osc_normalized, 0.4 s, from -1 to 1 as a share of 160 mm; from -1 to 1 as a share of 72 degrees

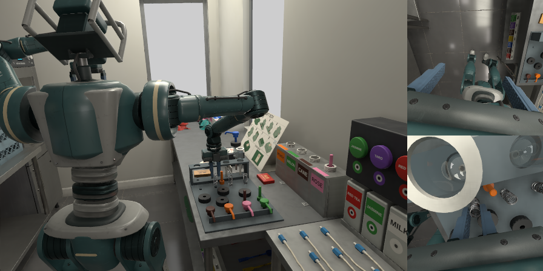R 406 -346 78, 0 -1 -100, 26 -97 1, 20. L 322 144 487, 0 0 -100, 0 -100 0, 110. Base. Camera -722 -405 595, 96 9 -28, 8 -100 -5

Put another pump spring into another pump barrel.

[0.106, 0.032, 0.557, 0.000, 0.000, 0.000, 0.68, 0.000, 0.000, 0.000, 0.000, 0.000, 0.000, -1.00, 0.000, 0.000, 0.000]
